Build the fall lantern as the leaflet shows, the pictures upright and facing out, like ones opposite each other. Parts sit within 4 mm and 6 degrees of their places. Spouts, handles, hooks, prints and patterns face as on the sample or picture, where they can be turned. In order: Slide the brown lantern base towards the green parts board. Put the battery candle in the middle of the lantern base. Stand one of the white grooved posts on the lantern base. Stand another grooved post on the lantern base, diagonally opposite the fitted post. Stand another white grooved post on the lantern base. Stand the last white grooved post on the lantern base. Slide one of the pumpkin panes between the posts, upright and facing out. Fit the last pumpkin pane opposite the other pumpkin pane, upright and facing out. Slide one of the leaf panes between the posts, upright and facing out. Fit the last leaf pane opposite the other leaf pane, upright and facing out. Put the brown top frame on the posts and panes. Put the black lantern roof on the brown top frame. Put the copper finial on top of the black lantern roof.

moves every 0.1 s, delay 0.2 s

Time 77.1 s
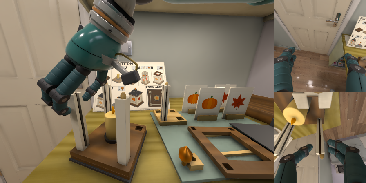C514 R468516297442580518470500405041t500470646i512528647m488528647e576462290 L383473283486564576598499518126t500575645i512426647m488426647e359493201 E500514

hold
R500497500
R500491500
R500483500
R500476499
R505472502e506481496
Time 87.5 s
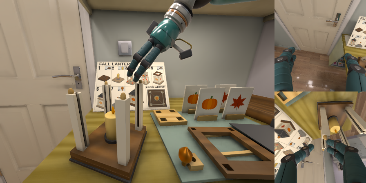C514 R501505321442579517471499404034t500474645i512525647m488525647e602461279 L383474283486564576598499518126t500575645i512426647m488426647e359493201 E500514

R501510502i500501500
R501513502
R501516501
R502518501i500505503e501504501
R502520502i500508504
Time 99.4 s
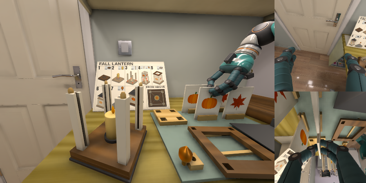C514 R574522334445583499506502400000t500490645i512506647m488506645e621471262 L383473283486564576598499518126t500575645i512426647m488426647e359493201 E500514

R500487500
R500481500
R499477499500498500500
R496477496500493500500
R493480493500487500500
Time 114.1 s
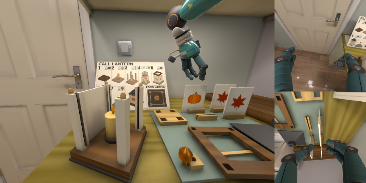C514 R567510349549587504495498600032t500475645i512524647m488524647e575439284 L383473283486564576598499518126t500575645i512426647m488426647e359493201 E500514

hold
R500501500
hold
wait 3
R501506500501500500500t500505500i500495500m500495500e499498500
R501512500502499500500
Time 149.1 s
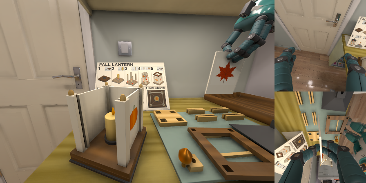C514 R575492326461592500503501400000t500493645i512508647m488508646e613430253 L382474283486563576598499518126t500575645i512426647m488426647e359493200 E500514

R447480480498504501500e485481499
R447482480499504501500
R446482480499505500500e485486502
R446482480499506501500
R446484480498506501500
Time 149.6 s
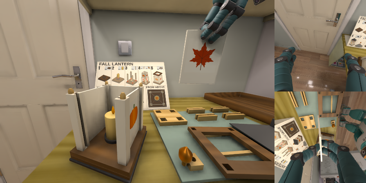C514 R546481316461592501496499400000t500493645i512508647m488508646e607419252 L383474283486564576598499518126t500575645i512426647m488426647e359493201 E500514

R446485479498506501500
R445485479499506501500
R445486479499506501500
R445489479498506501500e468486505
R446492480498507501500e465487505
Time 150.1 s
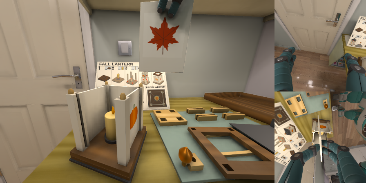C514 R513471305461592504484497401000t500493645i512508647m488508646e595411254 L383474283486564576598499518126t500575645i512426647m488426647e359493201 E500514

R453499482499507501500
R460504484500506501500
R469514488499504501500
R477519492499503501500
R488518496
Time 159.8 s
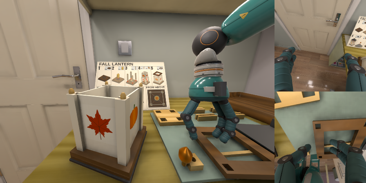C514 R546542301499597477600500496049t500466646i512533646m488533647e598446277 L383474283486564576598499518126t500575645i512426647m488426647e359493201 E500514

hold
R500502501t500505500i500495500m500495500
R499505501500499500500
R499508501t500505500m500495500
R499510501t500505500i500495500m500495500
R500510500t500505500i500495500m500495500
R500507500t500505500m500495500
R500503500t500505500i500496500m500495500
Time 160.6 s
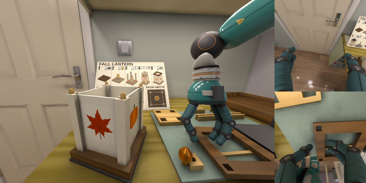C514 R546545301499597477600500496039t500472646i512528646m488528647e597447278 L383474283486564576598499518126t500575645i512426647m488426647e359493201 E500514

Rt500505500i500496500m500495500
Rt500505500i500496500m500495500
Rt500505500i500496500m500495500
R500500500t500500499i500496500m500498500
Rt500500499i500499500m500500499
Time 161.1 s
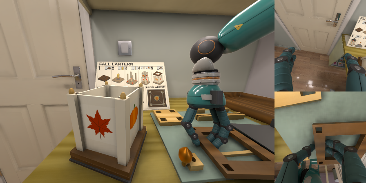C514 R546547301499597477600500496025t500479646i512522646m488521647e597448279 L383474283486564576598499518126t500575645i512426647m488426647e359493201 E500514

Rt500511496i500494498m500492497
Rt500522491i500487495m500485494
Rt500528487i500481492m500479492
R500499500
R500498500t500525488i500481492
R500494500
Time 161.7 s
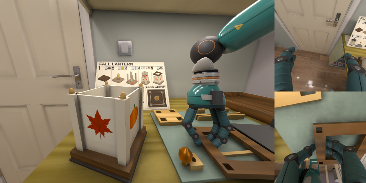C514 R546547301499597477600500496020t500482645i512519646m488519646e597448279 L383474283486564576598499518126t500575645i512426647m488426647e359493201 E500514

R499488500500501500500m500479492
R494477502500507500500
R490467504500514500500
R484457507500522500500e497476492
R480452508500528500500e494473492
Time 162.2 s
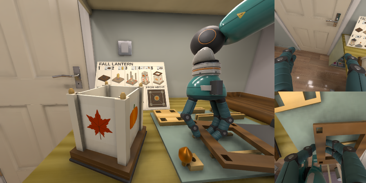C514 R544540302497597477599500489020t500482645i512519646m488519646e597446277 L383474283486564576598499518126t500575645i512426647m488426647e359493201 E500514

R476451509500530500500e491474493
R474454509499531500500
R471456510500531500500
R468461509500531500500
R463465509500531500500
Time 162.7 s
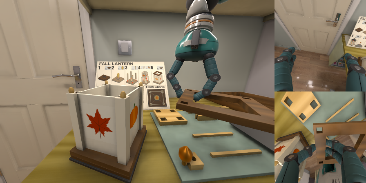C514 R532514308486597482580500440020t500482645i512519646m488519646e594432273 L383473283486564576598499518126t500575645i512426647m488426647e359493201 E500514

R460468510499531501500
R457473510499531501500e467479499
R457477510500531500500e464479498
R459483509500532500500
R463492508500531500500
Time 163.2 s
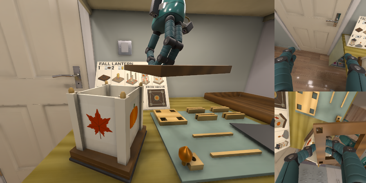C514 R511497314478597492534500406020t500482645i512519646m488519646e581422272 L383473283486564576598499518126t500575645i512426647m488426647e359493201 E500514

R471502508500529500500
R478510506500526500500
R484517505500522501500
R488519503500517501500
R494516502500510500500
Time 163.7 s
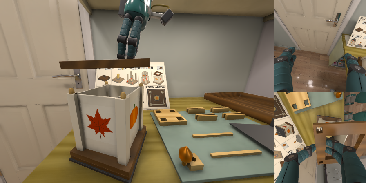C514 R495497319478597505481500402020t500482645i512519646m488519646e564415272 L383474283486564576598499518126t500575645i512426647m488426647e359493201 E500514

R498512501500504500500
R500507500
R500504500
R500501500
R500500500500500500500
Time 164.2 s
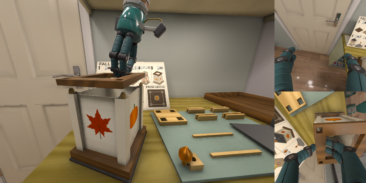C514 R492504320478597508468500405020t500482645i512519646m488519646e559416273 L383473283486564576598499518126t500575645i512426647m488426647e359493201 E500514

hold
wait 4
R501502502498500501500
R502505504497500502500
R503507504497499502500
R502506502498499502500
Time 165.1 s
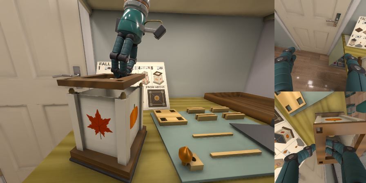C514 R492505320478597506468499405020t500482645i512519646m488519646e559417274 L383473283486564576598499518126t500575645i512426647m488426647e359493201 E500514

R500506501499500501500
R500506500
R500507500t500524489i500480492
R500507500
R500505500
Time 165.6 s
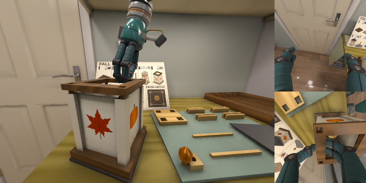C514 R493508321476597504469496405020t500482645i512519646m488519646e560420276 L383473283486564576598499518126t500575645i512426647m488426647e359493201 E500514

R500503500
R500502500
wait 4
R499501499
hold
hold
R499501499
hold
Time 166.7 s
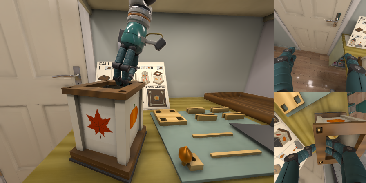C514 R493510321476597504469496405020t500482645i512519646m488519646e560421277 L383473283486564576598499518126t500575645i512426647m488426647e359493201 E500514

hold
R499501499
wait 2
Rt500512495i500489496m500489496
Rt500501500i500499500m500499500
Rt500499500i500501500m500501500
Rt500498500i500503500m500503500
Rt500497500i500504500m500504500
Rt500492500i500509500m500508500
Rt500482500i500514500m500514500
Rt500486500
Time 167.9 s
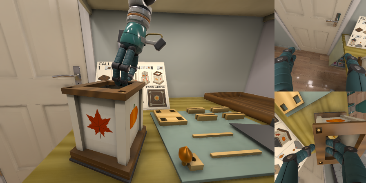C514 R493510321476597504469496405028t500478645i512523646m488522647e560421277 L383473283486564576598499518126t500575645i512426647m488426647e359493201 E500514

Ri500508500
hold
hold
hold
R500497500
R500491500
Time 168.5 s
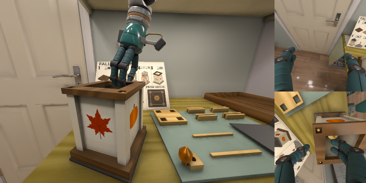C514 R493510320476597504469496405055t500463645i512536646m488535647e560421277 L383473283486564576598499518126t500575645i512426647m488426647e359493201 E500514

R504483498500503500500
R513476496500509499500e506481486
R525476494499516497500e510475478 Le500499498
R537480492499523497500e518476477
R548491490498529497500e534486481 Le500502503
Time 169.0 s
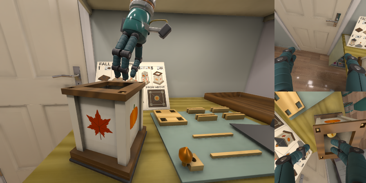C514 R496502319477597506460496408056t500463645i512536646m488536647e562417273 L382474283486563576598499518126t500575645i512426647m488426647e359493200 E500514

R556494490500531497500e545493482
R561505490500531497500e549503486
R561507490501530498500e553510486
R560510490501527498500e556518486
R560512492501524498500e557525485
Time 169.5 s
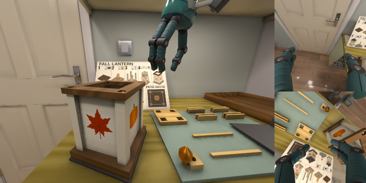C514 R524499314487598515419498442056t500463645i512536646m488536647e581410262 L383473283486564576598499518126t500575645i512426647m488426647e359493201 E500514

R561514493501521499500e552526481
R561513494502519500500e549525474
R560515493502517500500e543527473
R560515494502514499500e541530470
R560516495501513500500e537531468
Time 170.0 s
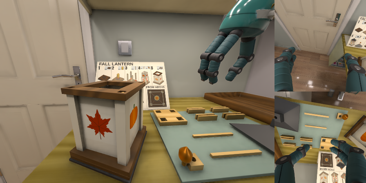C514 R557506308496598521402500479056t500463645i512536646m488536647e610422251 L383473283486564576598499518126t500575645i512426647m488426647e359493201 E500514

R559517495501512500500e532531467
R558519495502511500500
R557525495502510500500
R548527496502509500500
R535530497501507500500
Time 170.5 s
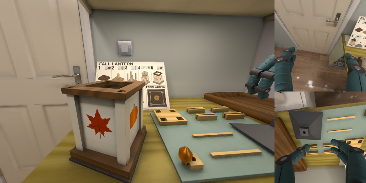C514 R589516305500597524400500502056t500463645i512536646m488536647e629439233 L383473283486564576598499518126t500575645i512426647m488426647e359493201 E500514

R521526499500504500500
R509519500500502499500
R502511500
R499506500
R499503500
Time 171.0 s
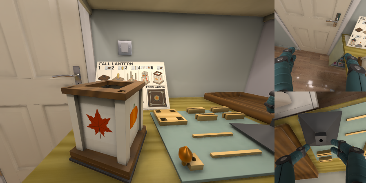C514 R603528303503597525401500511056t500463645i512536646m488536647e633445226 L383473283486564576598499518126t500575645i512426647m488426647e359493201 E500514

hold
hold
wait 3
R500503499t500505500i500495500m500495500
R499507499500499500500
R499512499m500495500
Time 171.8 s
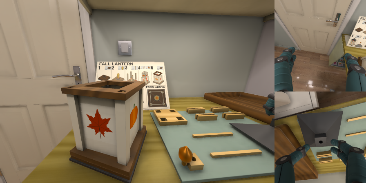C514 R603530303503597525401500511056t500463645i512536646m488536647e633445227 L383473283486564576598499518126t500575645i512426647m488426647e359493201 E500514

R499514499t500505500i500495500m500495500
R500513499t500505500i500495500m500495500e501505504
R500509500m500495500
R500505500t500505500i500495500m500495500
Rt500505500i500496500m500495500
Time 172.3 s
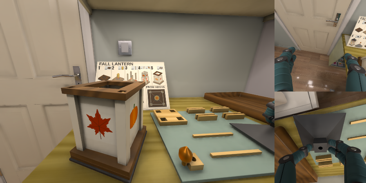C514 R602536302503597525400500510041t500471645i512528646m488528647e633446229 L383473283486564576598499518126t500575645i512426647m488426647e359493201 E500514

R500500500i500496500m500495500
Rt500504500i500496500m500495500
Rt500499500i500495500m500500499
Rt500510497i500493498m500492498
Rt500521492i500486495m500484495
Rt500530487i500480492m500478492
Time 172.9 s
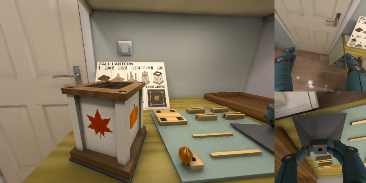C514 R602537303503597525400500510032t500475646i512524647m488523647e633447229 L383473283486564576598499518126t500575645i512426647m488426647e359493201 E500514

R500500500
Ri500479492m500478492
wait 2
R500498500
R500493500
R498486500
R490476500500499500500
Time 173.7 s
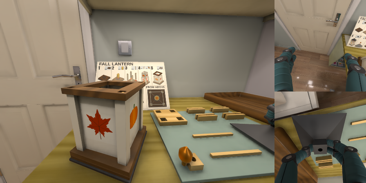C514 R602536302503597525400500510028t500477645i512522646m488522646e633447229 L383473283486564576598499518126t500575645i512426647m488426647e359493201 E500514

R479468499
R467463500500498500500
R457462500500497500500
R451464500500496500500
R449467500500496500500e484480525
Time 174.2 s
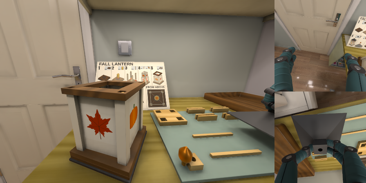C514 R594523303502597526400500508028t500477645i512522646m488522646e632445229 L383473283486564576598499518126t500575645i512426647m488426647e359493201 E500514

R448468500500494500500e480477527
R448469500500492500500e477477527
R447470500499490501500e475477526
R447471500499487500500
R447471500500483500500
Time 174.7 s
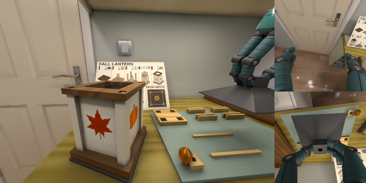C514 R567505304500596526400501498028t500477645i512522646m488522646e623434242 L383473283486564576598499518126t500575645i512426647m488426647e359493201 E500514

R446473500500479501500
R446474500500476501500
R446476500500473500500e468486521
R445478500500472500500e465487521
R443481501500471501500e463492523
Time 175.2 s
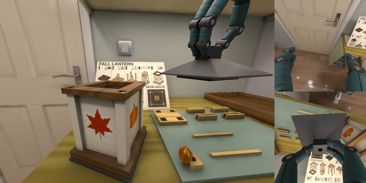C514 R537490305491597524406500465028t500477645i512522646m488522646e608424256 L383473283486564576598499518126t500575645i512426647m488426647e359493201 E500514

R442487502500470501500
R442495502500470500500
R442503503501471500500
R446511503501474501500
R458518503500480501500
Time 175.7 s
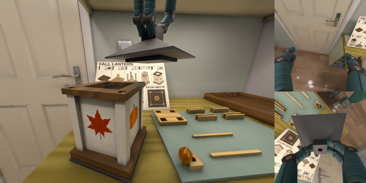C514 R506482306480597516439500421028t500477645i512522646m488522646e587421269 L383474283486564576598499518126t500575645i512426647m488426647e359493201 E500514

R472521503500486501500
R486518501500493501500
R496512500
R500507500501500500500
R500504500
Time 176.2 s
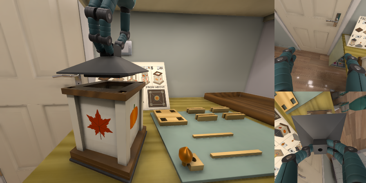C514 R486490307475597508468500405028t500477645i512522646m488522646e571428280 L383474283486564576598499518126t500575645i512426647m488426647e359493201 E500514

R500501500
hold
hold
hold
hold
hold
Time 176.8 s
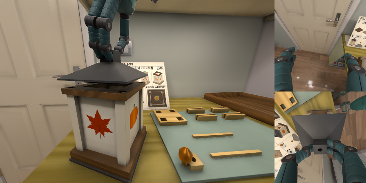C514 R486492307475596509468501405028t500477645i512522646m488522646e571429280 L383474283486564576598499518126t500575645i512426647m488426647e359493201 E500514

hold
R499502501499499501500
R498505502
R499507501
R499507500
R500506500
R500506500
R501505500
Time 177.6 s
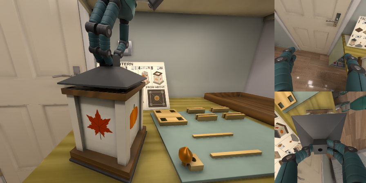C514 R486495308474596508469499405028t500477645i512522646m488522646e571430281 L383474283486564576598499518126t500575645i512426647m488426647e359493201 E500514

R500503500
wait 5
Rt500514495i500489497m500489497
Rt500499500i500499500m500499500
Rt500499500i500501500m500501500
Rt500498500i500503500m500503500
Rt500497500i500504500m500504500
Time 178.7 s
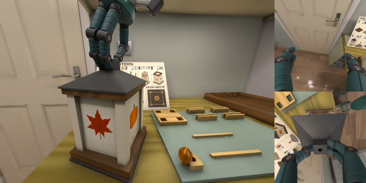C514 R485497308474596508469499405029t500476645i512523646m488522646e571431281 L383474283486564576598499518126t500575645i512426647m488426647e359493201 E500514

Rt500494500i500507500m500507500
Rt500494500
R500500500
hold
hold
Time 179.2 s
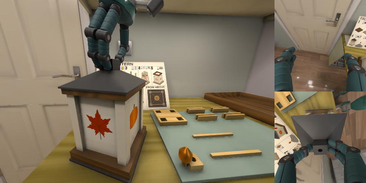C514 R486497308474596508469499405042t500470645i512529646m488529647e571431281 L383474283486564576598499518126t500575645i512426647m488426647e359493201 E500514

R500496500
R500490500
R502484499e501491495
R506481498e504489493
R514482495499499499500
R524487492499499497500
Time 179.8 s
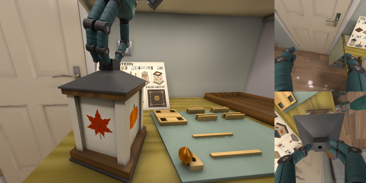C514 R486493308474596508469499405046t500468645i512531646m488531647e571429280 L383474283486564576598499518126t500575645i512426647m488426647e359493201 E500514

R534498488499500496500
R541511485499500496500
R543525485499500496500
R541536485499500496500
R537543485499500496500
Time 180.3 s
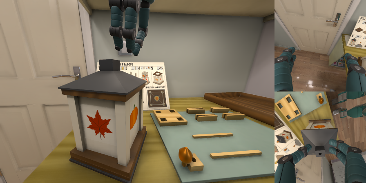C514 R500490302479598506469500405046t500468645i512531646m488531647e583427275 L382474283486564576598499518126t500575645i512426647m488426647e359493201 E500514

R532547485499500496500e522513496
R529550486499500495500
R526552488499500495500
R521550490
R515544493499500498500
